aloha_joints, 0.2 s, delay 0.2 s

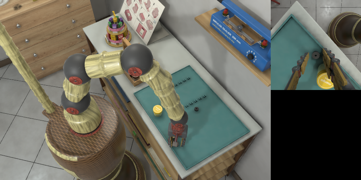R joints 60 18 45 99 0 16 -85, 260 -394 857, 0 -1 -100, -43 90 -1, 44. Torso joints 312. Base. Camera -272 -652 2199, 42 40 -82, 60 -80 -8
[1.043, 0.317, 0.793, 1.733, -0.008, 0.287, -1.475, 0.34, 0.312, 0.000, 0.000, 0.000]

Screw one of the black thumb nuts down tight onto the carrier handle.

[1.048, 0.316, 0.792, 1.735, 0.021, 0.288, -1.511, 0.02, 0.312, 0.000, 0.000, 0.000]
